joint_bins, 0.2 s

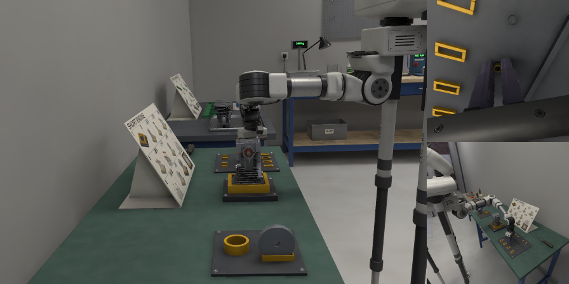R joints -16 94 105 114 92 75 -37, 587 -281 848, 1 0 -100, 87 49 0, 11. Torso joints 669. Base. Camera 666 1247 1290, 5 -97 -23, -100 -4 -4

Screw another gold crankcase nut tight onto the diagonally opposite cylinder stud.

128 128 128 128 128 128 128 23 128 128 128 128
